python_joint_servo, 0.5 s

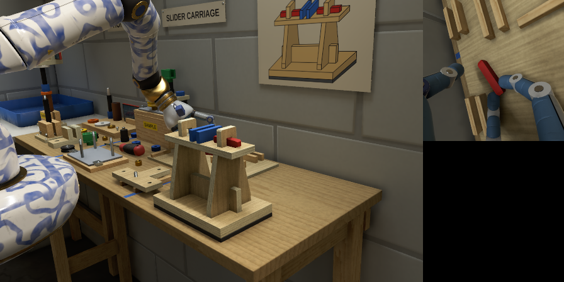R joints 2 63 46 90 90 -74 131, 611 127 28, 39 -47 -79, -52 60 -61, 42, tips 0 -52 146, 15 8 146, -15 9 147. Torso joints 518. Base. Camera 35 -722 331, 56 78 -27, 81 -59 -5
arm.servo_j([0.030, 1.106, 0.804, 1.568, 1.569, -1.286, 2.287])
arm.gripper.move(0.042)
arm.move_thumb(0.000, -0.052, 0.146)
arm.move_index(0.015, 0.008, 0.146)
arm.move_middle(-0.015, 0.009, 0.147)
torso.move(0.518)
base.move(0.000, 0.000, 0.000)

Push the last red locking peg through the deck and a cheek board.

arm.gripper.move(0.022)
arm.move_index(0.005, 0.004, 0.141)
arm.move_middle(-0.005, 0.003, 0.142)
